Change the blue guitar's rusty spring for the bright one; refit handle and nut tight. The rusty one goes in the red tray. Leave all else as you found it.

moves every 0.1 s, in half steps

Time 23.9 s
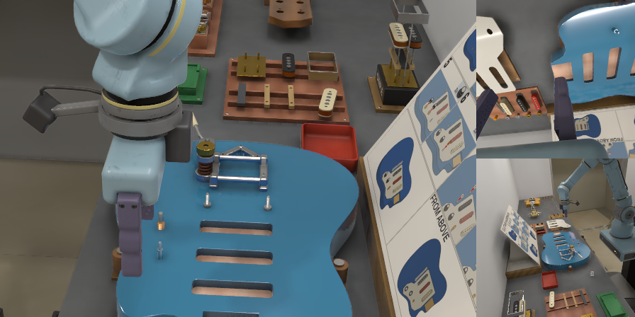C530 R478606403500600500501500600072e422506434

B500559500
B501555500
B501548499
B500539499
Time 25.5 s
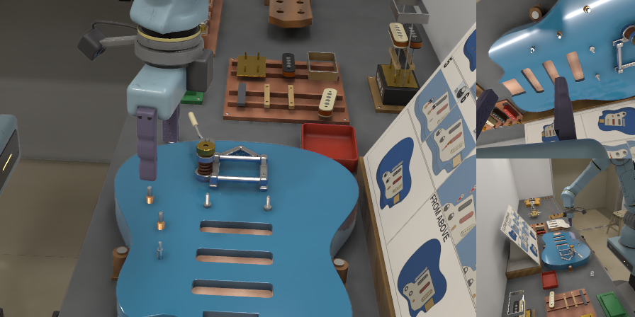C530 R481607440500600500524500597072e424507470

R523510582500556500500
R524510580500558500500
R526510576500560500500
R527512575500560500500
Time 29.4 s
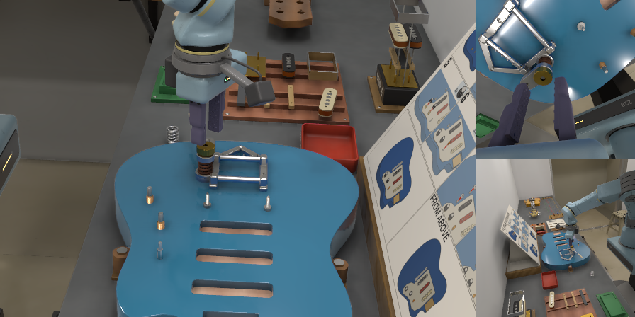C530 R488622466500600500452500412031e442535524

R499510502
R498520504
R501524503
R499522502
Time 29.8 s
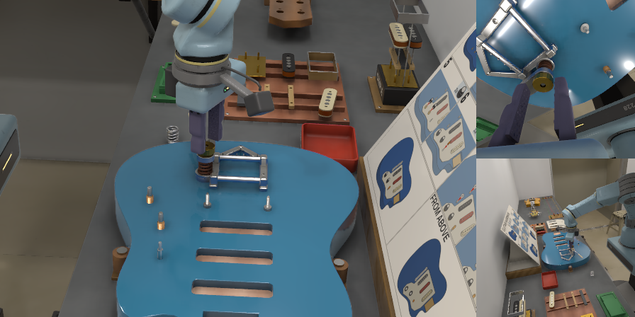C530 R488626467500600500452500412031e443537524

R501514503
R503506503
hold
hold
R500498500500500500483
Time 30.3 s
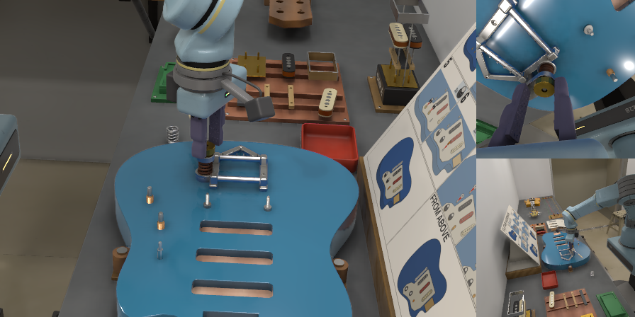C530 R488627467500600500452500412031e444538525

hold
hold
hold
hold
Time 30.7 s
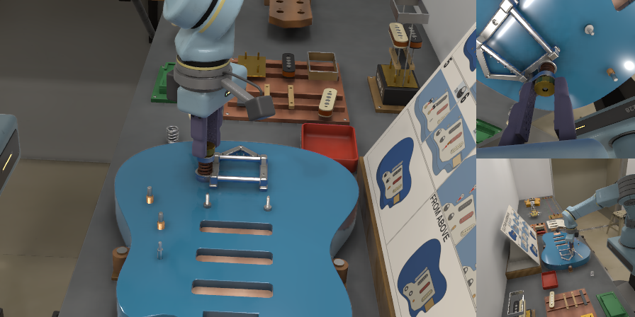C530 R489627468500600500452500412023e444538525

hold
hold
hold
R501500498500474500500
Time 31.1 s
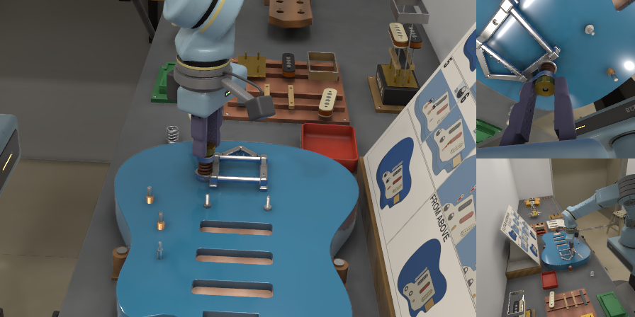C530 R489627468500600500455500411022e444538525

R503502497502444501500
R507502499501416503500
R509502499499396502500
R510502502500386500500
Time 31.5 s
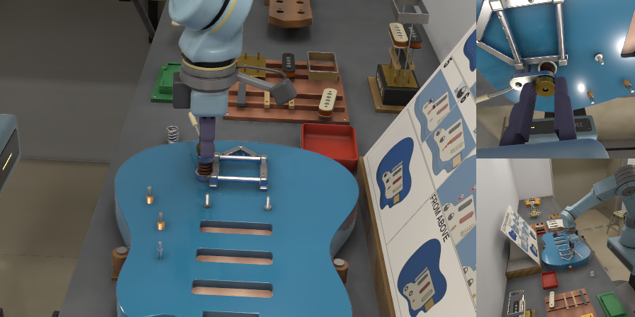C530 R491627467500600500520500402022e443531516

R509500504502382501500
R508500506502384501500
R508500508502386501500
R505500509502384501500
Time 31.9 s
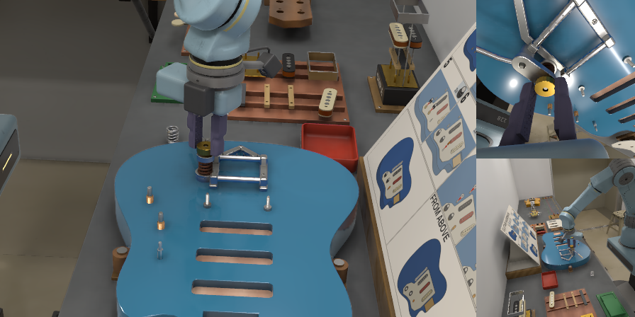C530 R492627469500600500589500454022e441523504

R504500511502384501500
R502500510500386500500
R501500509500384500500
R498500510500384500500
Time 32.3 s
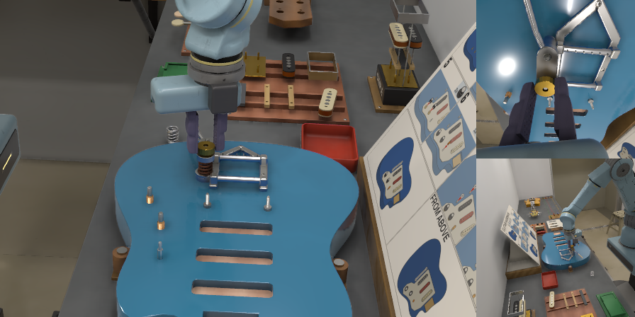C530 R492627471500600500592500539022e440518493

R497500507500384500500
R493500506500384500500
R494500504500386500500
R492500503502386501500
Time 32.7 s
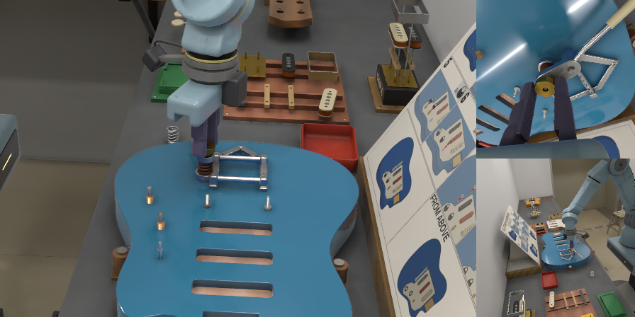C530 R490627473500600500529500596022e438515484

R491500501502386501500
R492500499501384498500
R493500497501384498500
R493500495501384498500e495496467
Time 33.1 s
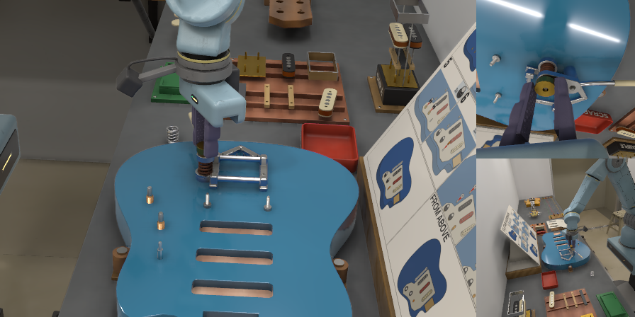C530 R488627472500600500445500583022e437513475

R494500493502384501500
R497500492502384501500
R498500490503386499500
R500500489503386499500
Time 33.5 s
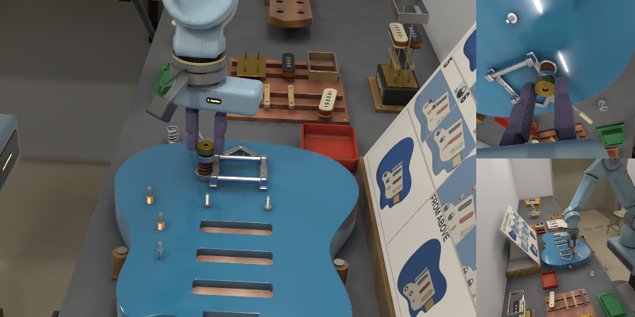C530 R487627470500600500401500510022e436513467

R502500490503384499500
R504500491501384498500
R506500492501388498500
R507500494500408500500
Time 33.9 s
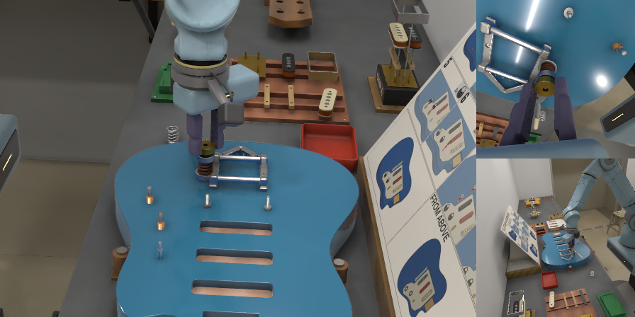C530 R488627468500600500427500432022e436514458

R505498498502434501510
R503500499502464501506
R502500501500488500500
hold
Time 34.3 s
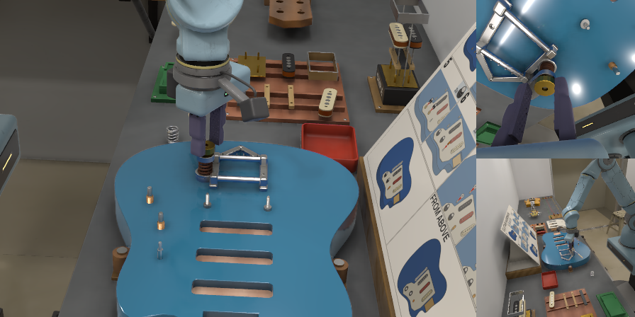C530 R488626468500600500445500417029e437514455

hold
hold
R497502501500526500500
R495502502500556500500
R492502508500584500500e496492535
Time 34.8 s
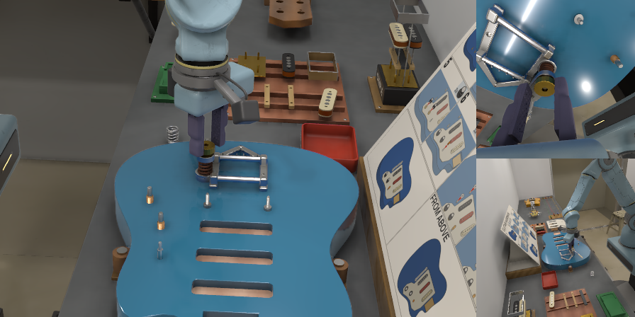C530 R488627468500600500430500429029e436514456

R492500509500606500500e496492544
R494500513500614500500
R497500512500616500500
R501500513500618500500
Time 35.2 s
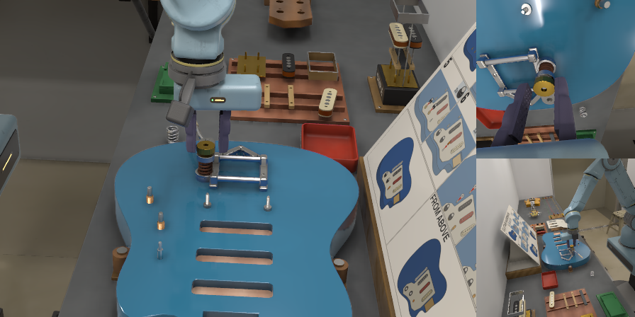C530 R487627470500600500400500505029e436513465

R503500512499616502500
R508500512499616502500
R509500510497614501500
R510500507498616499500
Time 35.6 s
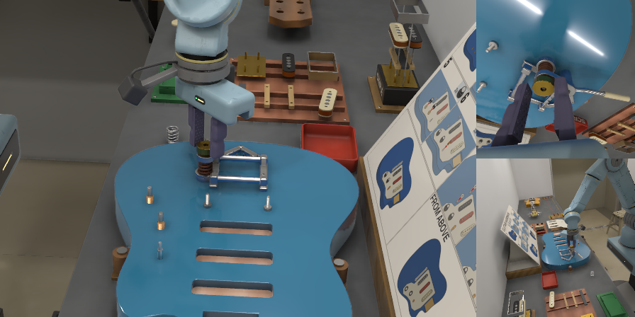C530 R488627473500600500441500580029e436513474

R513502506498616499500
R514502502499616502500
R513500499499614502500
R513500495500614500500
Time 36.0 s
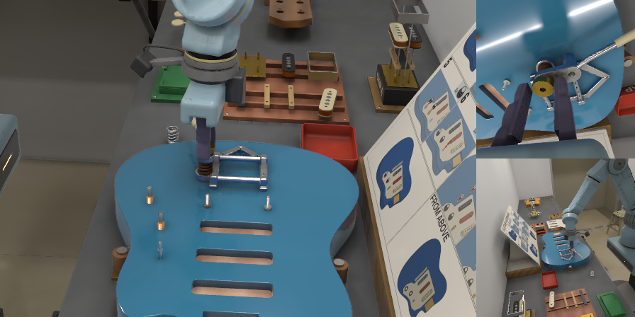C530 R491627473500600500524500597028e438515483

R511500494500616500500e509514545
R510500491500616500500
R508500491498616499500
R506500487497614501500
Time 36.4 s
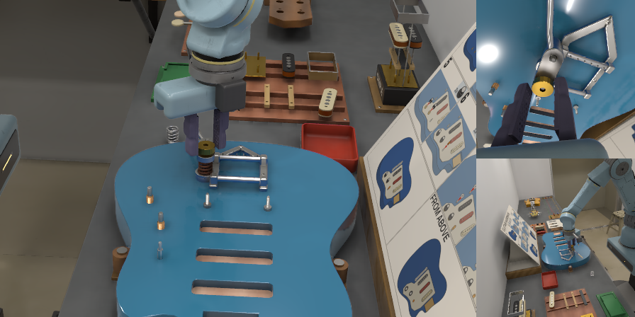C530 R493627471500600500590500543029e440518492

R503500488499616502500
R499500487500614500500
R496502485500616500500
R492502488500614500500
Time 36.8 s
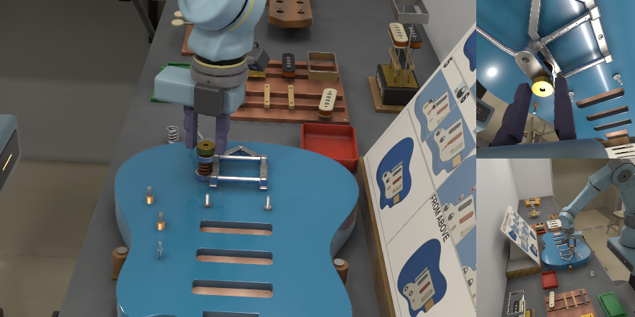C530 R493627469500600500591500458029e441522501

R491500490498614499500
R489500491498614499500
R487500494500616500500
R486500498500616500500
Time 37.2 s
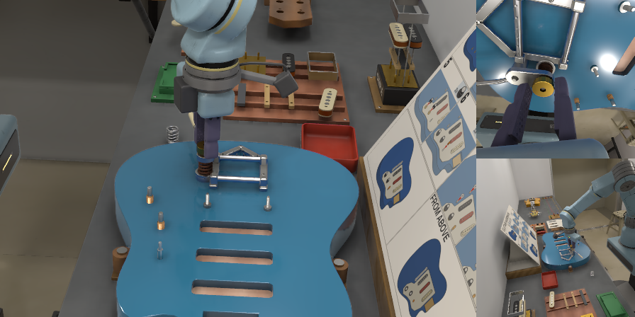C530 R491627467500600500525500403029e443528513

R487500501498612499500
R492502503500590500500
R496502505500566500485
R497500503500536500500
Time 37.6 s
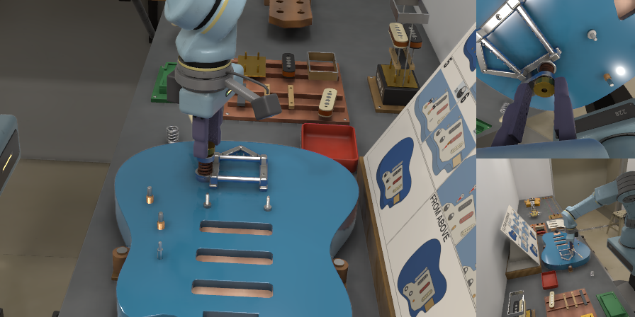C530 R489627467500600500457500410027e444536523

hold
hold
hold
hold
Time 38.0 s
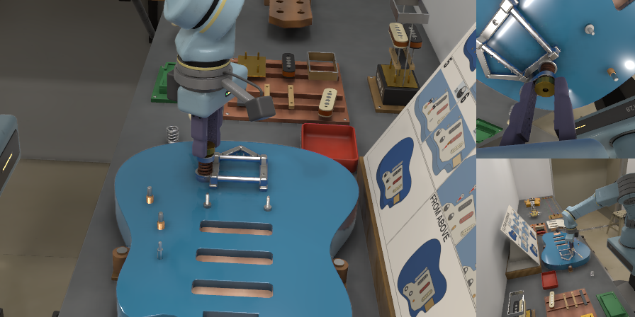C530 R489627468500600500452500412022e444537524

hold
hold
R501500498500474500500
R503500497500444500500
R507500499500414500500
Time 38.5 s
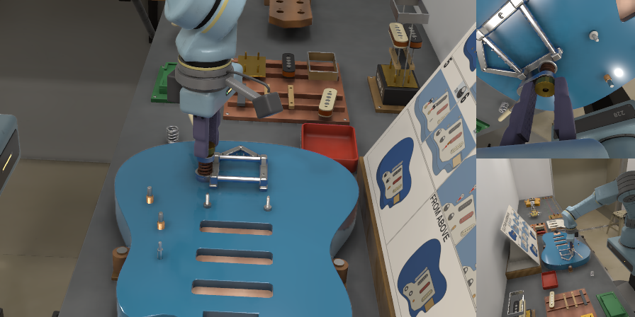C530 R489627467500600500470500405022e443535521

R509500499500394500500
R510500502500384500500
R509500504501382503500
R508500506501380503500
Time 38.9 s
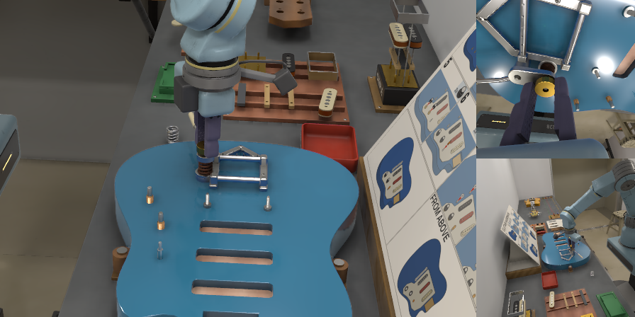C530 R491627468500600500550500414022e442526509

R508500508502382501500
R505500509502384501500
R504500511502384501500
R502500510502384501500
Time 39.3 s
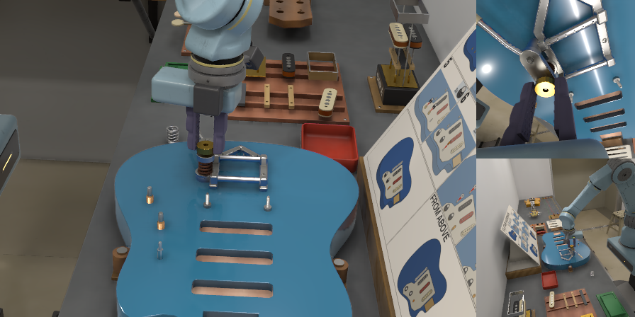C530 R493627470500600500599500484022e440520498

R501500509500384500500
R499500508500384500500e494486465
R497500507500384500500
R495500507500384500500
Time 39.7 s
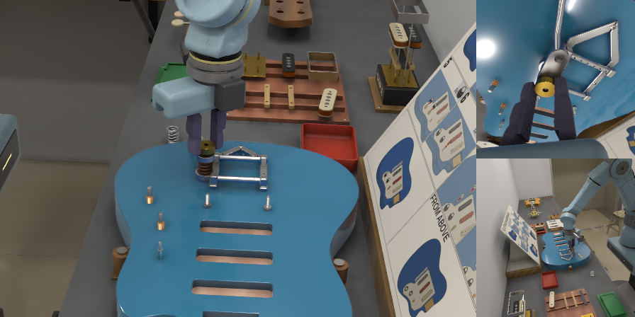C530 R492627472500600500574500567022e439516489

R494500504502386501500
R492500503503384499500
R491500501501384498500
R492500499501384498500
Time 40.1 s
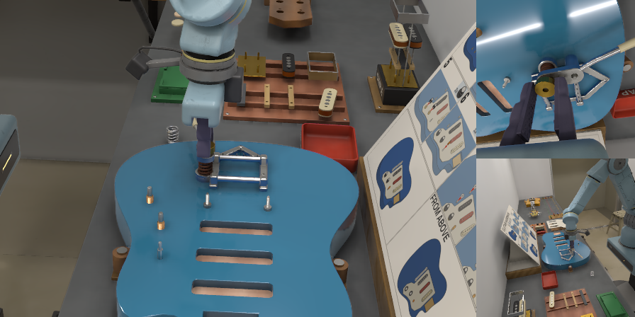C530 R490627473500600500496500600022e437514480

R493500497501384498500
R493500495503384499500
R494500493502384501500
R495500491500384500500
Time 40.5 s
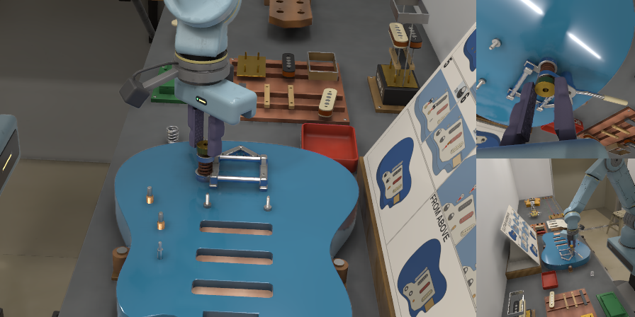C530 R488627472500600500421500561022e436513471

R498500490503384499500
R500500489503384499500e500502465
R502500490500384500500
R504500491500386500500
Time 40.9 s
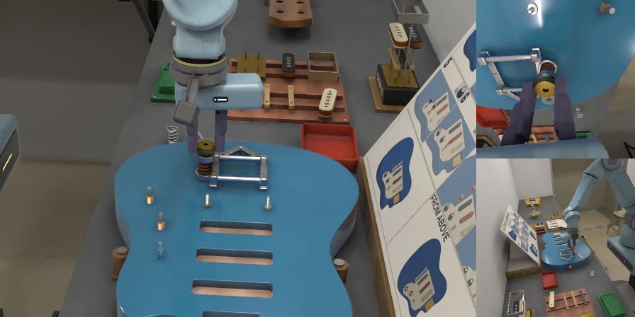C530 R487627469500600500403500477022e436513463

R504500491503390499500
R505500493503408499500
R504500495500434500510
R501500498500464500506
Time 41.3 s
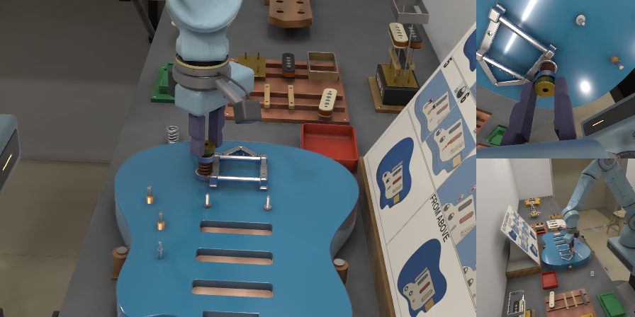C530 R488627468500600500440500420024e436514456

hold
hold
R500502500500500500500
hold
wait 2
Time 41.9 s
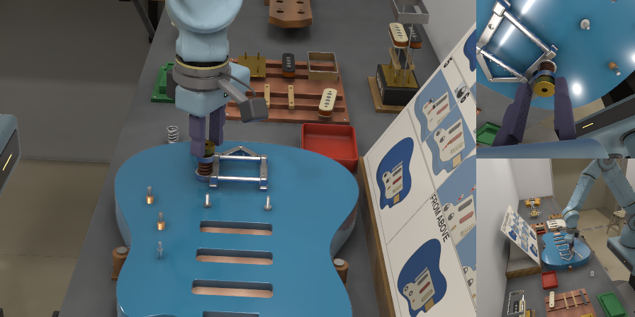C530 R488627468500600500444500417028e437514455

R498500499500526500500
R494498499500554500500
R491498505500582500500
R493500510500604500500
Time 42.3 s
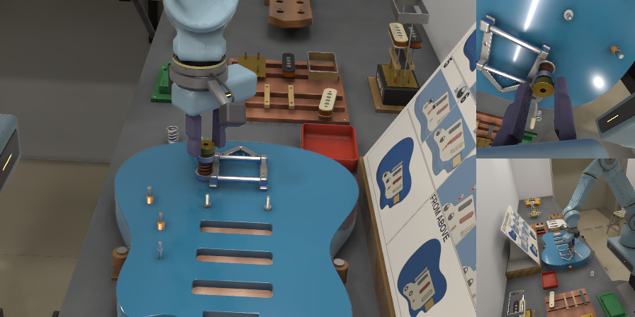C530 R487626468500600500418500443028e436513459

R496500514500614500500
R498500514499614502500
R501500513499616502500
R505500513498618499500
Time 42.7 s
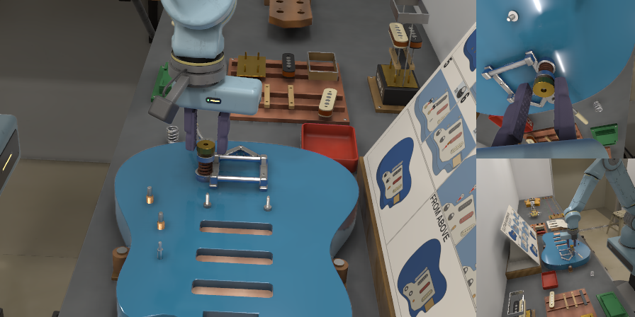C530 R487627471500600500404500527028e436513467

R508500512498616499500
R509500510500614500500
R510500507499616502500
R513500506499616502500e508508547
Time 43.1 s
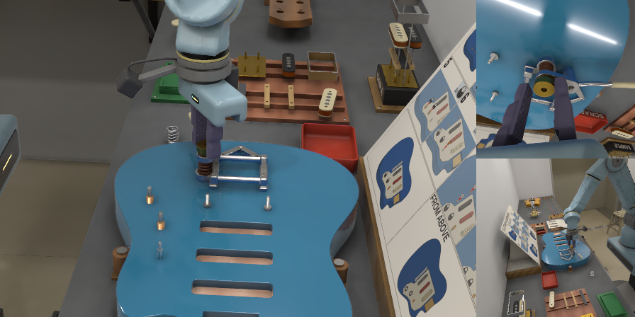C530 R489626473500600500460500592028e436513476

R514502504498614499500
R513502501498614499500
R512500497500616500500
R514500493500614500500
